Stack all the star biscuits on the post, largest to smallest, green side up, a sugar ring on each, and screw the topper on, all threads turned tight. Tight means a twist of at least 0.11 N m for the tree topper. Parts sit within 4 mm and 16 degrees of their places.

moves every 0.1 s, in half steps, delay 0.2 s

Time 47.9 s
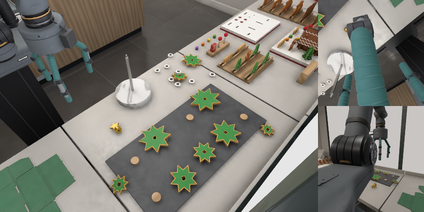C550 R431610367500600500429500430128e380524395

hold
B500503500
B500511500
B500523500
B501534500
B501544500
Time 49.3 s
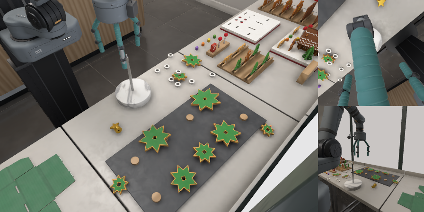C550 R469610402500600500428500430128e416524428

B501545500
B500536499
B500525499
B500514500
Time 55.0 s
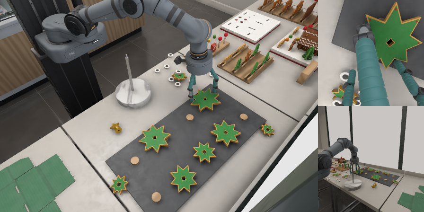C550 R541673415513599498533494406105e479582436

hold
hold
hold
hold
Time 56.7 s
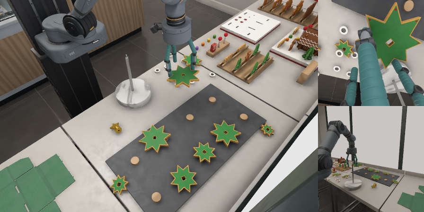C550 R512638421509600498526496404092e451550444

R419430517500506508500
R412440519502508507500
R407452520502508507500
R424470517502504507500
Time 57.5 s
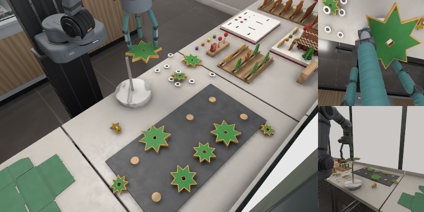C550 R480617428502600499519499402092e425540451

hold
hold
R466500504500512500500
R437502509500522500500
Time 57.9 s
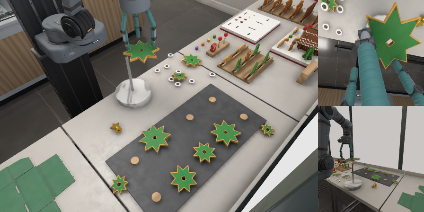C550 R479617428500600500519500402092e425540451

R439506509501520499500
R459510506500514500500
R480512504
R490508502500504503500
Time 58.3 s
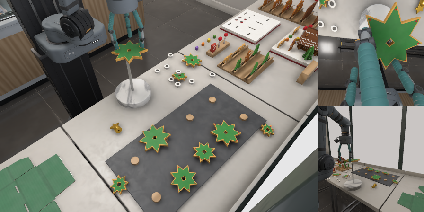C550 R468618429502600500506500400092e416540455

hold
R497502500
R500510500
R500520500
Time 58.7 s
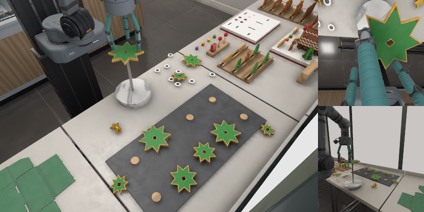C550 R466620429501600500503500400092e413540456

R501522499
R500520500
R500512500
hold
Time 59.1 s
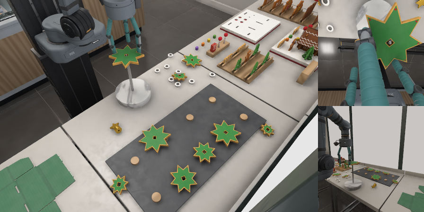C550 R466624429500600500503500400092e414540455

hold
R500510500
R500524500
R500538500
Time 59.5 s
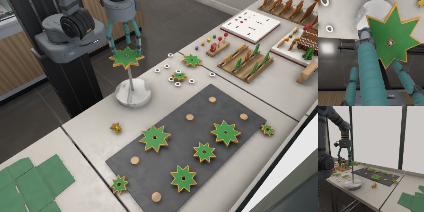C550 R466625429501600500503500400092e414540455

R500546500
R500548500
R500548500
R500550500
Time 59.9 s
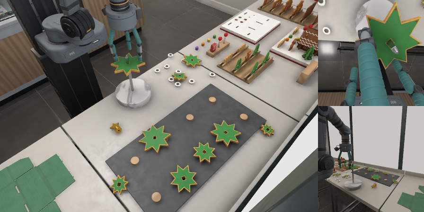C550 R466634429500600500503500400092e416540454

R500550500499500499500
R500550500496500499500
R500550500490500499500
R500552500489500500500
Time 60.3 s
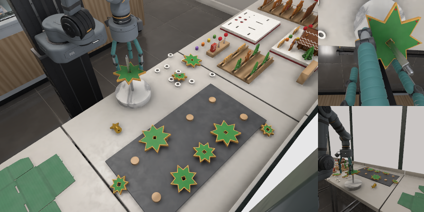C550 R466646429501600500503500400092e421540453

R500552500490500499500
R500550500
R500548500500498500500
R500544500
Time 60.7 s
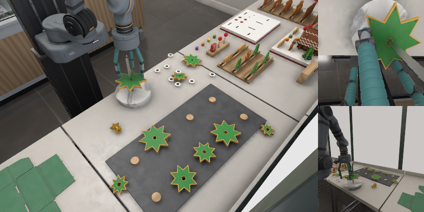C550 R466659429501600492502492400092e430541452

R500536500
R500526500
R501518501
R501512501
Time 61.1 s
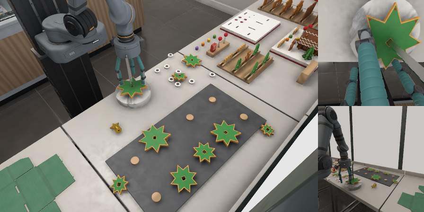C550 R466667429501600492503492400092e437543449

R500508500
R500504500
hold
hold
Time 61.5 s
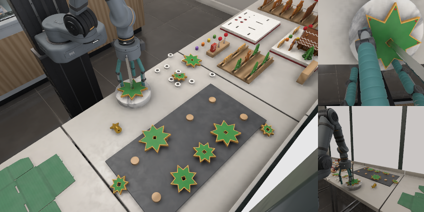C550 R466669429501600492503492400092e439544448

R500504503500500500510
R500500506500500500513
R501480514
R504458523501498501460
R520450538501500501460
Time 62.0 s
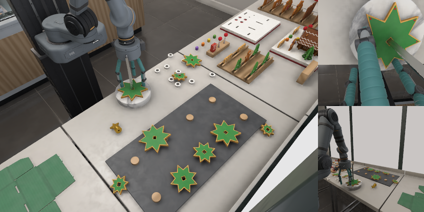C550 R466668430501600492502492400102e437543450

R544456549499500501460
R574476547497502503460
R595496539499502504460
R603508530499502504461
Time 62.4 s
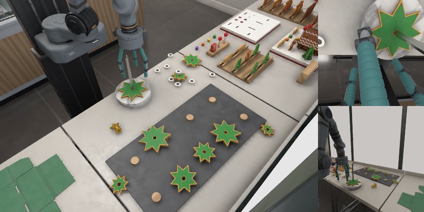C550 R471659438501600491503491400091e434541457

R603508530497502503500
R602506532497502503500
R602506532496502502500
R603506530496500502500
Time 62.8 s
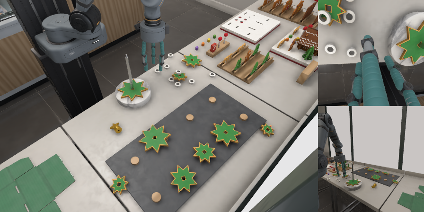C550 R495659447496599490501490401051e456549462

R599506529496500502500
R573504521
R541502511499500499500
R517500502
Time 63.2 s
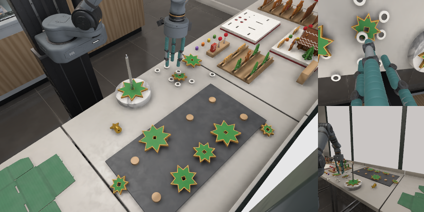C550 R515660453493599487500487401044e469558466

hold
hold
hold
R500522500
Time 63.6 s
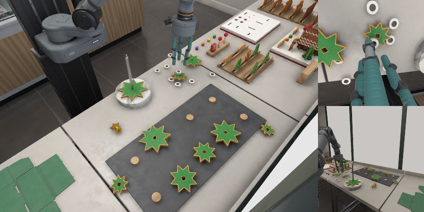C550 R520661454493599486500486401044e473561467

R499544499
R497546497
R497536497
R497522497
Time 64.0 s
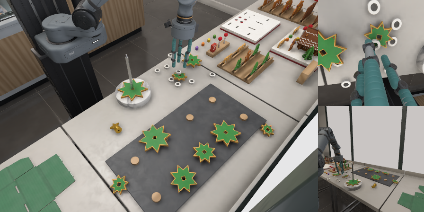C550 R520666454493599486500486401044e474563467

R498514496
R500508494
R500502494
hold
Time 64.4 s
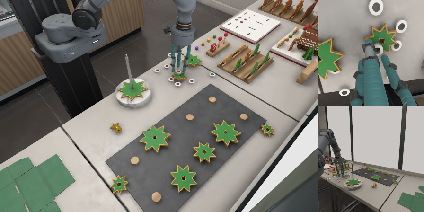C550 R520671454493599486500486401044e476565467

hold
R500500500500500500482
hold
hold
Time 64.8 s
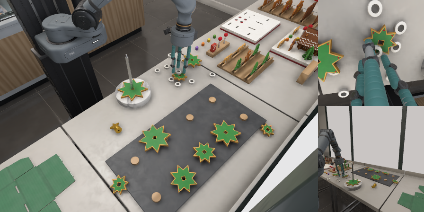C550 R519672453493599487500487401044e476565466

hold
hold
hold
hold
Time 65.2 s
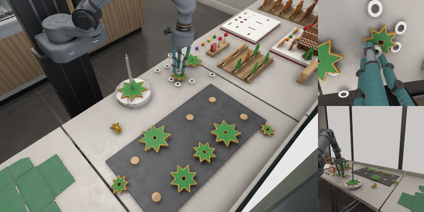C550 R519672453493599487500487401030e476565466

hold
R500496500
R499478499500500500507
R494454497
R480434489503500500500
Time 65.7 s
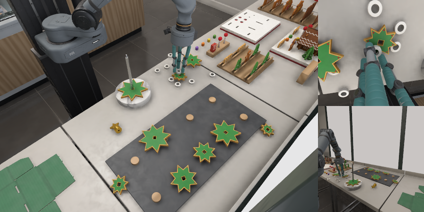C550 R519671453493599487500487401030e476565466

R462424479
R448424468504502498500
R436428463507502498500e427448481
R431430460507500498500e424454481
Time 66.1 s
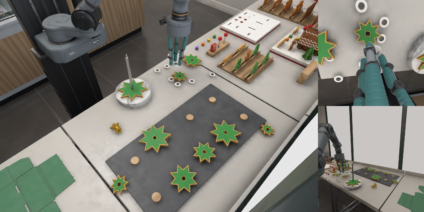C550 R512654448495599488500488401030e463554463

R432432461506500500500
R431432460506500500500
R431430460506500500500
R431430460506500500500
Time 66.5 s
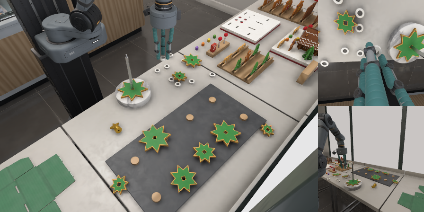C550 R499640441498600493500493400030e450546460

R432432459506500500500
R432432459506500500500
R435434461506500500500
R452452472506502500500
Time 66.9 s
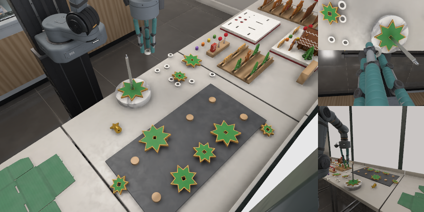C550 R484625432500600497500497400030e432541457

R472472483
R490488490
hold
hold
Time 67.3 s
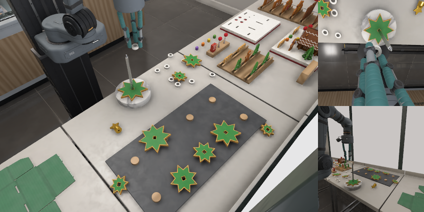C550 R475615426501600500499500400030e423540455

R477506484501498499500
R455510469504498496500
R461510472
R477508484503502497500
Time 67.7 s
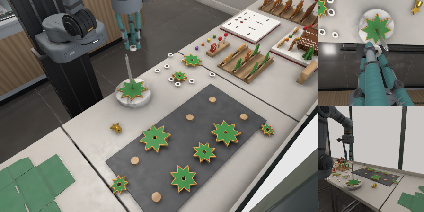C550 R472616424501600501500501400030e421540454

R490508493
R496506496
R497512497
R499520499
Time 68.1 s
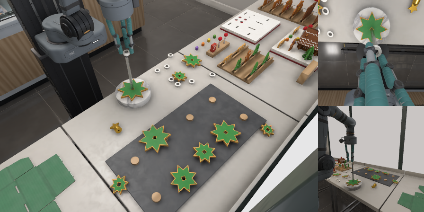C550 R467618420503600503499503400030e417540453

R500524500
R500520500
R500512500
hold
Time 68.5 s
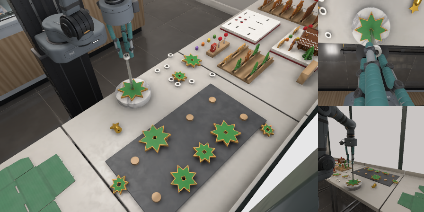C550 R466622420503600503499503400030e417540452

hold
hold
R501516501492500500500
R501536501484500499500
R500554503482500499500
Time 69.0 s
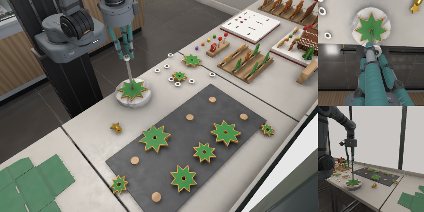C550 R466624420503600502499502400030e417540452

R500568500483500501500
R500574500483500501500
R501576501483500501500
R501574501483500501500
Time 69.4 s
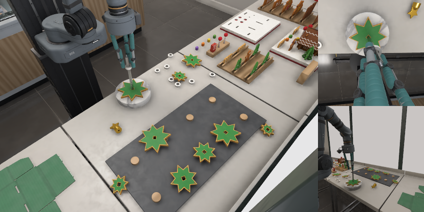C550 R466639420503599487499487401031e419540457

R500572500482500499500
R500564500482500499500
R501554501484500499500e559508516
R503540503490500499500e550510517
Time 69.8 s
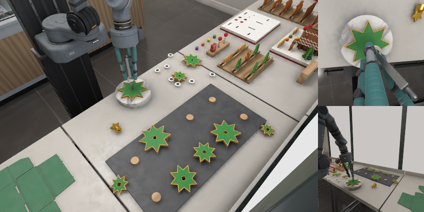C550 R466654421503597475499475403031e426540458

R501528501e536510511
R500518500e524508506
R500512500e514506502
Re508504500
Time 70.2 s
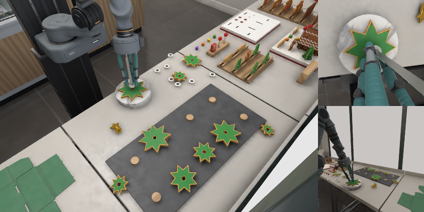C550 R466662421503595470499470405031e437542461

R503502500501500501500
hold
hold
hold
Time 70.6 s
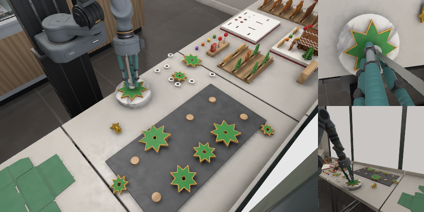C550 R467663421503595470498470405031e439543461

R501500501500500500510
R501496501500500500513
R502480510e482496525
R501460517499500499540e466490542
R505436518501506499540
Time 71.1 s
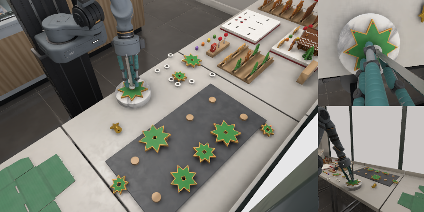C550 R467662422502595470499470405039e438542464

R512418508504514498540
R520420478510522495540
R526426445512530492540
R530438427515532492500
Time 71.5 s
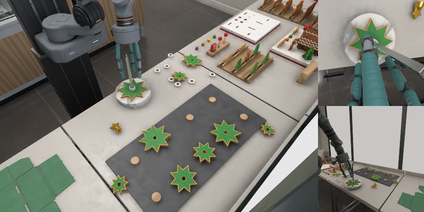C550 R468650425502596471493471405069e429540470

R533454421514534494500
R534478417512534492500
R535500415512534492500
R534524411511534491500
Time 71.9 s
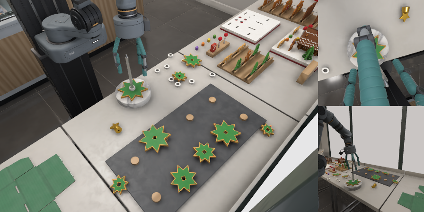C550 R474636411502598480470482406104e431541460

R535544410511534491500
R535552412511534491500
R535556412511532491500
R535556412510532490500
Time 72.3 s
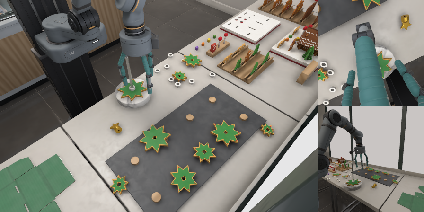C550 R483641390503600491443494418109e444550434

R536556411510532490500
R535556412510532490500
R534554417510532490500
R525540435507524493500
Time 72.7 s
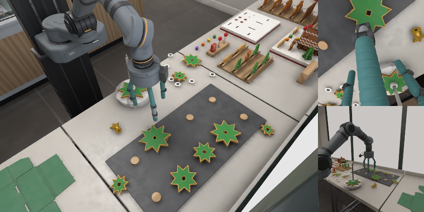C550 R490652374507600498427504432109e449561418

R514524461503514494500
R506510481500506497500
hold
hold
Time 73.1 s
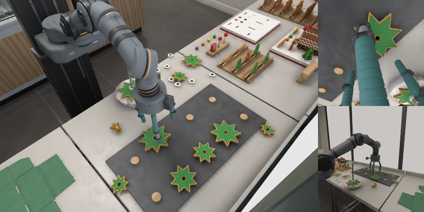C550 R496660361511599503417511446109e452576404

hold
R504522501
R510544504
R510546504
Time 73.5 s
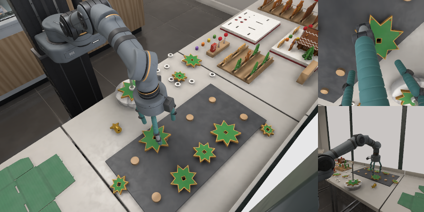C550 R496661360512599503416511446109e452577404

R507536501
R501524501
R500514500
R497508497
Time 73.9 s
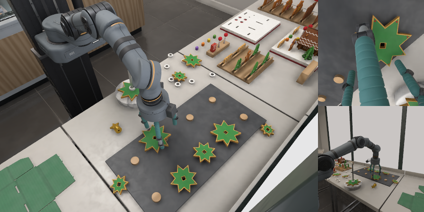C550 R498670361511599503416511446109e454581403

R496504496
hold
hold
R500500500500500500483
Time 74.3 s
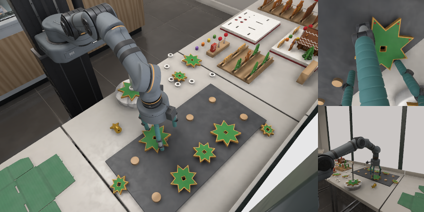C550 R498672360512599503416511446109e454582403

hold
hold
hold
hold
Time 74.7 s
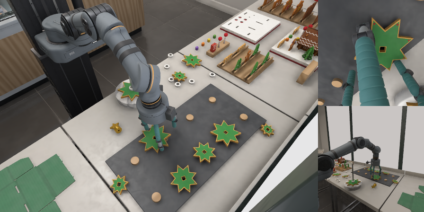C550 R498672360512599503416511446105e454582403

hold
R500494500
R499472501
R496446507
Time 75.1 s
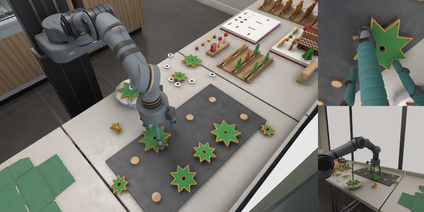C550 R497671360512599503416511446094e454581403

R487428526499496501500
R478420547497492503500
R470420562499490504500
R466424569500488506500
